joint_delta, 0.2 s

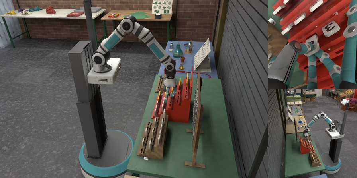R joints 9 36 103 0 38 -4, 605 -83 195, 6 -1 -100, 99 -8 6, 5, tips 0 -11 146, 99 -33 140, 6 8 147, -7 8 146, -89 -29 145. Torso joints 796. Base. Camera 569 -1501 1144, -15 83 -54, 99 15 -5

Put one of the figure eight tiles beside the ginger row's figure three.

R497509495493500508495t500514492i501500499m491489491r507491494l500500500 B500500500
